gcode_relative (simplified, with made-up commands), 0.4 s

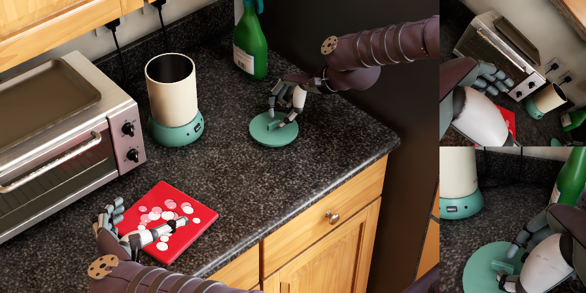R 677 -211 41, 14 50 -85, 99 -11 9, 8, tips 15 24 139, 15 60 140, 6 35 78, -9 33 69, -22 32 62. L 463 282 261, 38 -89 -24, -90 -42 14, 114, tips 15 24 137, 21 -109 141, 4 -109 141, -13 -110 136, -28 -111 118. Camera -281 673 1223, 58 -43 -70, -63 -78 -4

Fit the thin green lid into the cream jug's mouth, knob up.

T1 G91 G1 X0.6 Y1.5 Z-6.5 A0.0 B0.0 C0.0 S10.1
T1 M100 (thumb) 0.1 -6.6 1.6
T1 M100 (index) 0.0 5.8 1.9
T1 M100 (middle) 0.1 -0.1 3.1
T1 M100 (ring) 0.0 0.0 3.3
T1 M100 (little) 0.2 0.0 3.1
